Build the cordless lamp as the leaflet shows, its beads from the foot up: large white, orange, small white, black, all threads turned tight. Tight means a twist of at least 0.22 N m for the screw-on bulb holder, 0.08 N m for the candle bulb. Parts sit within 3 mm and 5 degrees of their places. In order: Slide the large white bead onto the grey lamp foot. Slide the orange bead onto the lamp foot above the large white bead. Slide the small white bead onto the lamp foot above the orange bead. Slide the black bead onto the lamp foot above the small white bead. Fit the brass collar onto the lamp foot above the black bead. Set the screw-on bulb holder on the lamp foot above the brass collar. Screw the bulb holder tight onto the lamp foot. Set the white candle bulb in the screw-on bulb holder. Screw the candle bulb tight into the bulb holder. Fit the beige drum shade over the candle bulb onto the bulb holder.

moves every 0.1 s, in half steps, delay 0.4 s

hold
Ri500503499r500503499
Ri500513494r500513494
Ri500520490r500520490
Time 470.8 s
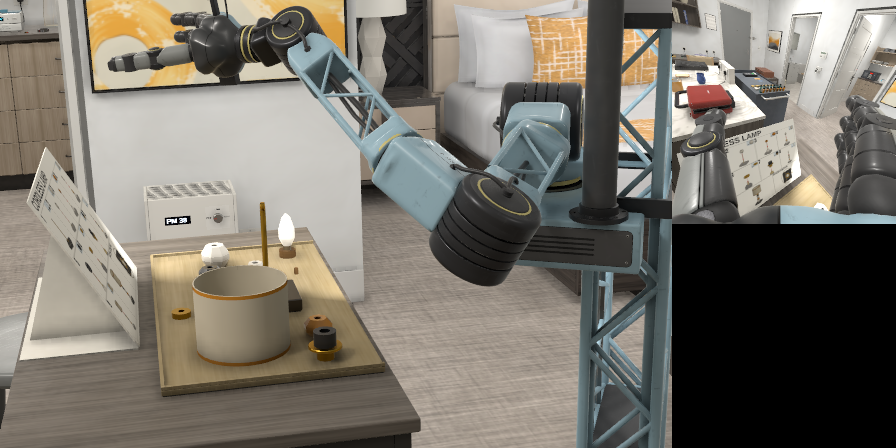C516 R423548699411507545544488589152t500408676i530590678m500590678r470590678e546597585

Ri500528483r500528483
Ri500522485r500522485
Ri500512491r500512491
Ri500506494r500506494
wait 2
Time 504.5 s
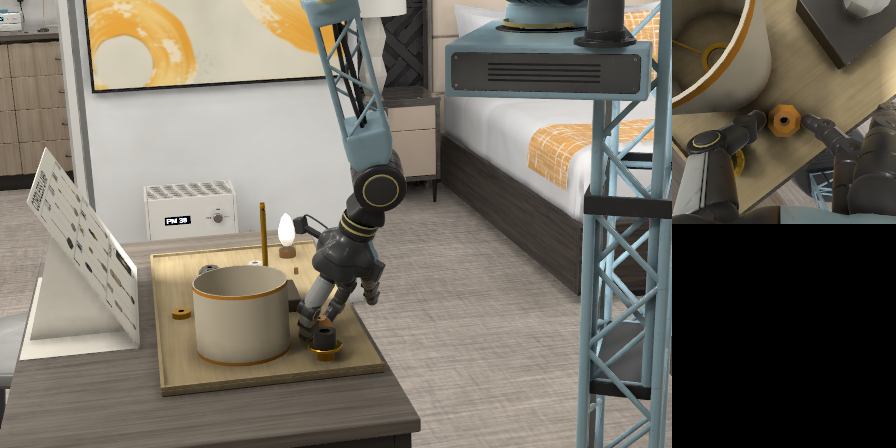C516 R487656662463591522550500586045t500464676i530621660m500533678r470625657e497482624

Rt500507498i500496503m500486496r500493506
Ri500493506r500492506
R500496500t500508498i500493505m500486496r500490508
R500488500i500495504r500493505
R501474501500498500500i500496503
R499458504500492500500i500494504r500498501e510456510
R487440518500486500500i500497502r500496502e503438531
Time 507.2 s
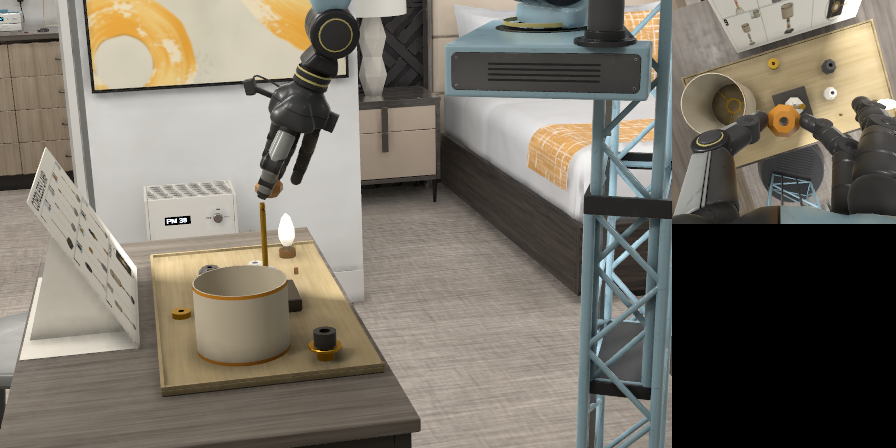C516 R468604692459591507517500598039t500467676i530596675m500530678r470594676e507427673

R492500520
R489500528
R486502534
R485504535500498500500
R489510526
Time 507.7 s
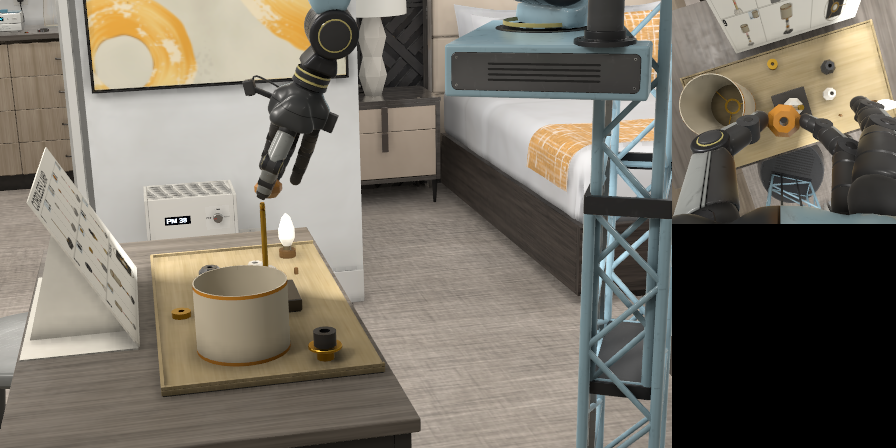C516 R467604693459591507517500598039t500467676i530595676m500530678r470594676e506427673

R494516514
R499518504
R500520500
R500522500e479524485
R500530500e473532485
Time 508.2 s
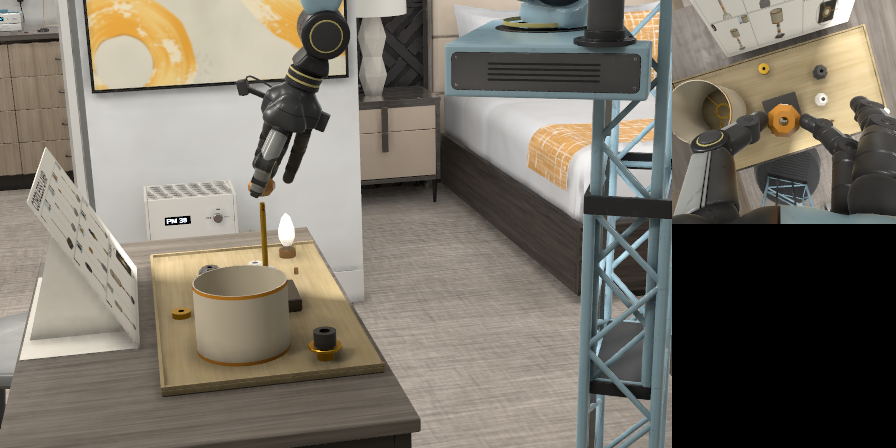C516 R464605700459591507517500599039t500467676i530595676m500530678r470594676e503428681

R501544499
R503558500
R501572501
R500580500
R500580500e445586482
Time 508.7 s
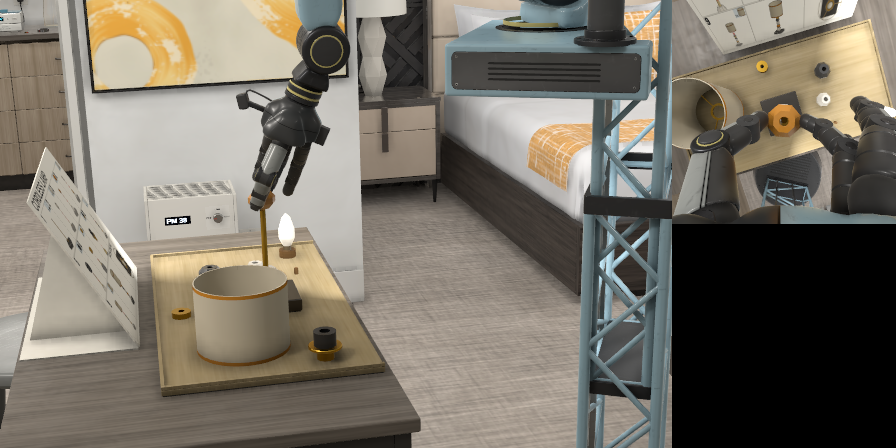C516 R464611701458591507517500599039t500467676i530595676m500530678r470594676e497434679

R501570499
R503552500
R503536500
R500522500
R500510500
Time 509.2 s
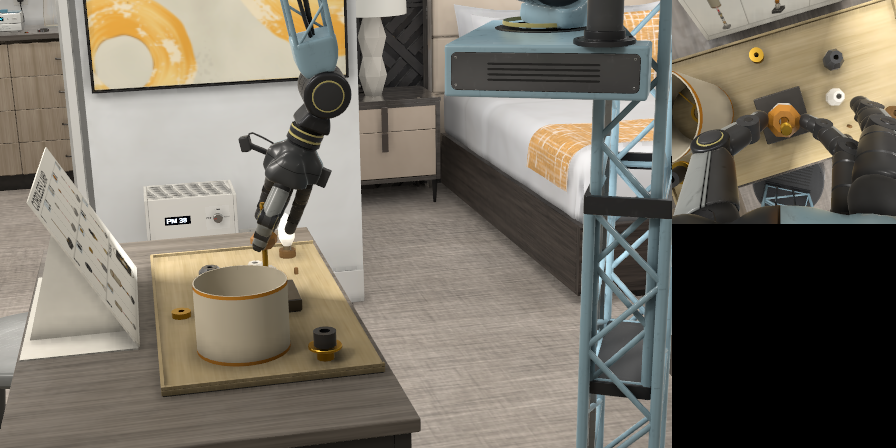C516 R464632701459591507517500599039t500467676i530595676m500530678r470594676e483453677

hold
hold
hold
Rt500504499m500493499
Rt500499500m500499500
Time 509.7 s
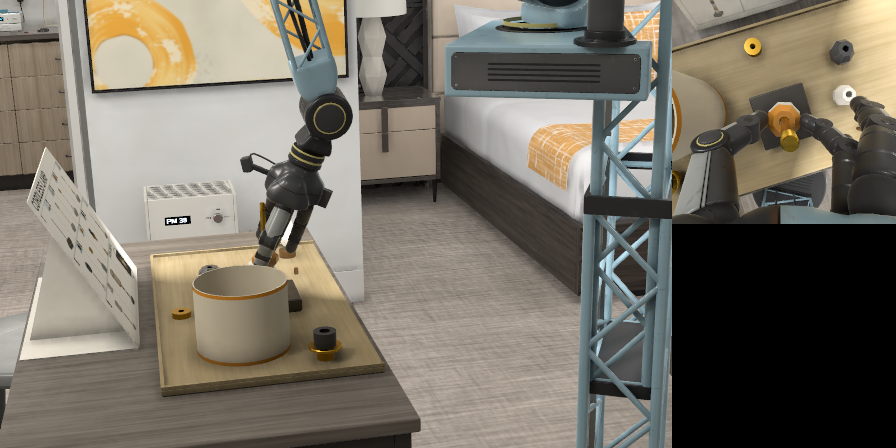C516 R464639701458591507517500599039t500467676i530595676m500530678r470594676e477463676

Rm500501500
Rt500499500
Rt500499500m500501500
Rt500499500
Rt500495500i500502499m500505500r500502499
Rt500494500i500514492m500506500r500515492
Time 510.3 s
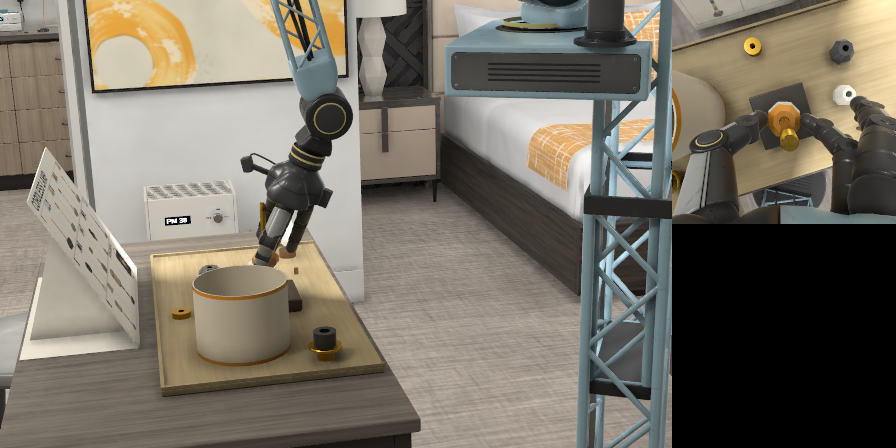C516 R464639701458591507517500599042t500466676i530595676m500532679r470594676e477463676

Ri500520489r500520489
Ri500518489m500502499r500522486
Ri500513491r500516489
Ri500511492r500511491
R500498500500502500500
R500494500i500506495r500502498
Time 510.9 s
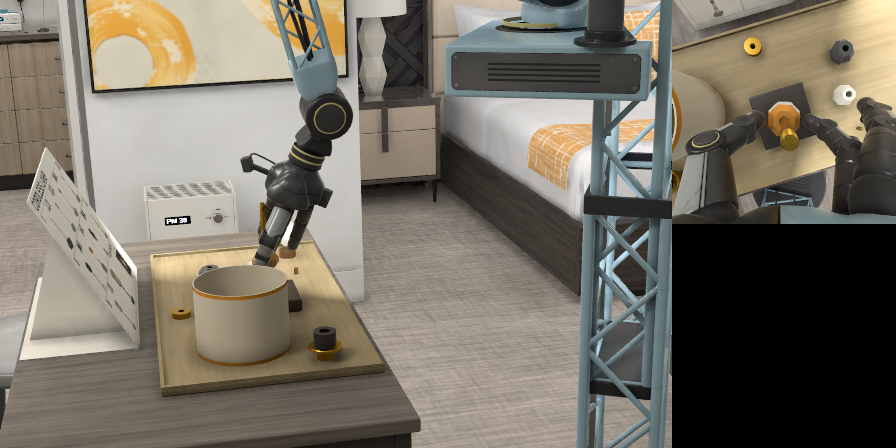C516 R464639701458591507517500599052t500462676i530602672m500537679r470602673e477463676

R500484500500504500500
R501470501501508501500r500503497
R499454507501516501500r500505496
R496440518501522504500e538440490
R489440540501528504500
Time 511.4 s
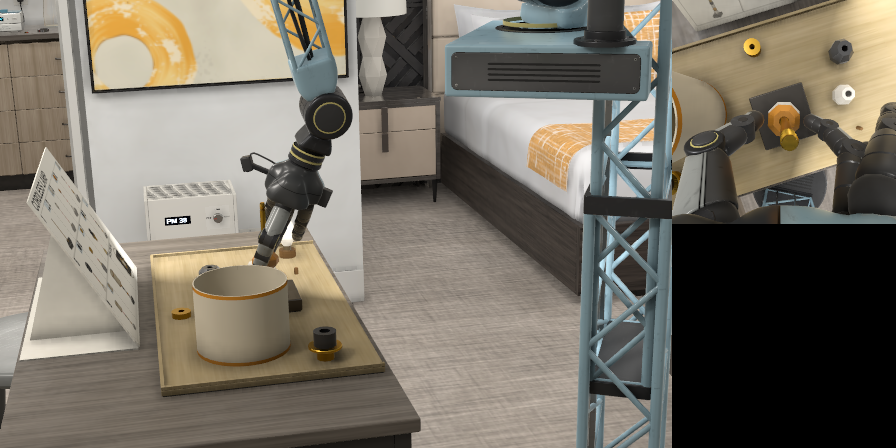C516 R464638701459591508517500598054t500460676i530623658m500538678r470620661e478463675

R483454565503532506500
R476478586504532504500
R476500595503528503500
R478520593503528503500e472528540
R481534582501528504500e466544526
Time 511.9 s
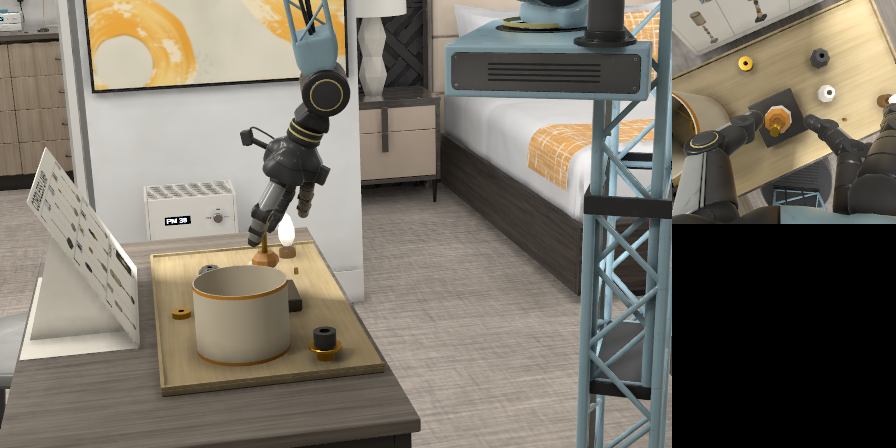C516 R464628704458590513529500596054t500460676i530624657m500538678r470622659e485451675

R485546555501528504500e465558504
R493554527504524504500e466564486
R499554507503518503500e470562473
R501546499503512503500e476552479
R499530499501506501500e484536487
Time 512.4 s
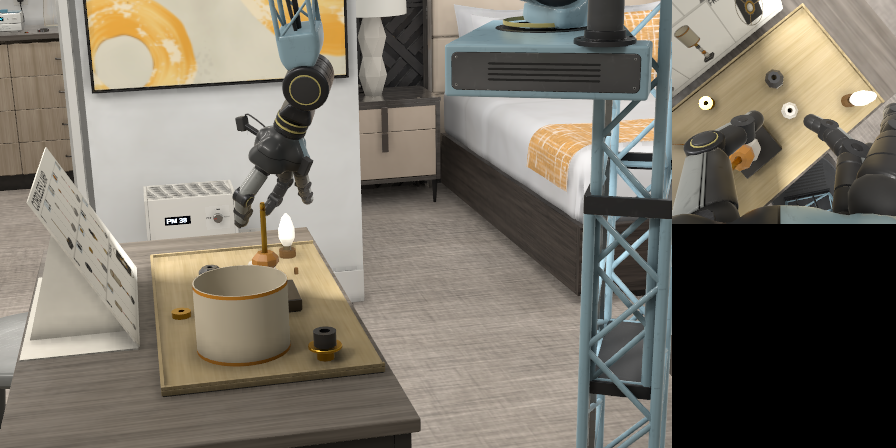C516 R458627728461588527556500583054t500460676i530624657m500538678r470623659e481453685

R501518501
R501508501
hold
R499500499
hold
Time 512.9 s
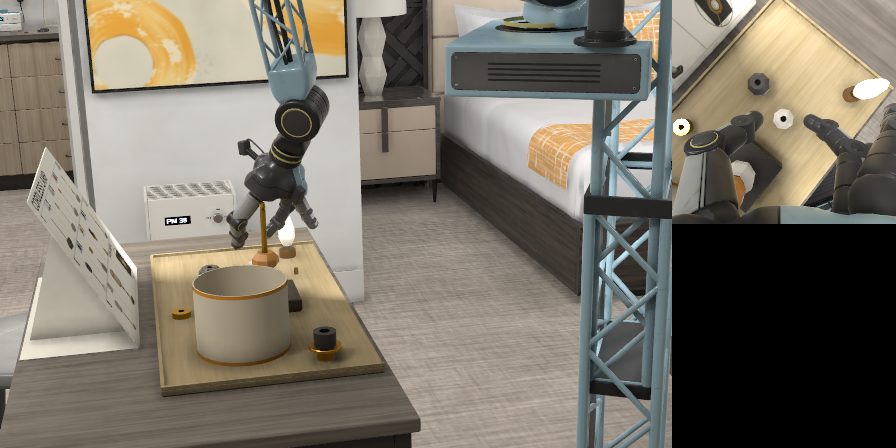C516 R457639732463587534568500574054t500460676i530624657m500538678r470623659e474467682

hold
R500504500
R500510500
R500524500
R499536501
R501548501
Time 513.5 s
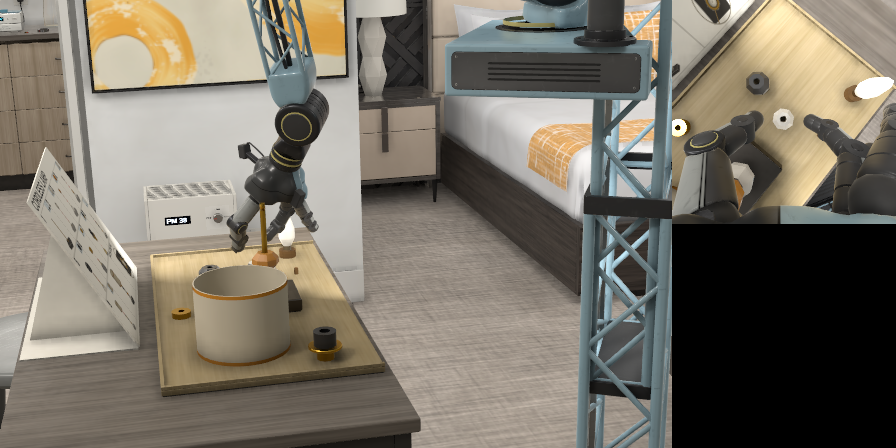C516 R457640732463587534568500574054t500460676i530624657m500538678r470623659e474468682

R500550500
R500544500e484548496
R500534500
R500520500
R501510501
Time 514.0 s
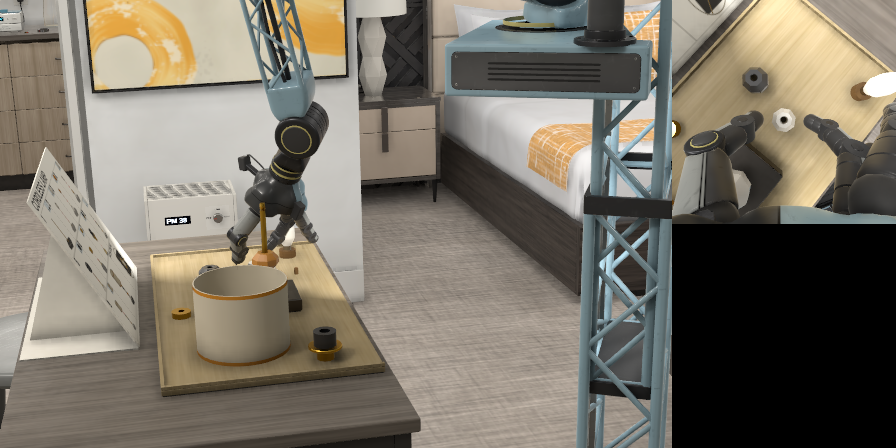C516 R457647732463587534568500574054t500460676i530624657m500538678r470623659e470475683

R501504501
hold
hold
hold
Rt500504500m500497500
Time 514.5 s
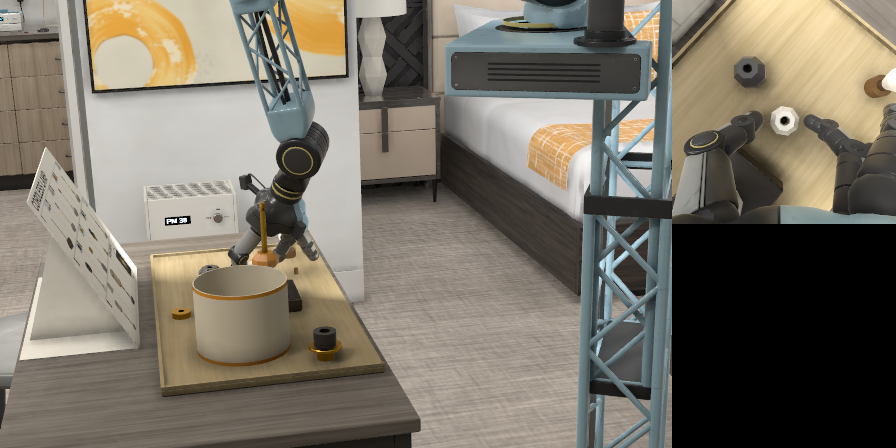C516 R457655732463587534568500574054t500460676i530624657m500538678r470623659e468483683

Rt500505500m500496500
Rt500505500m500496500
Rt500505500m500496500
Rt500505500m500496500
Rt500505500m500496500
Rt500505500m500496500
Rt500505500m500496500
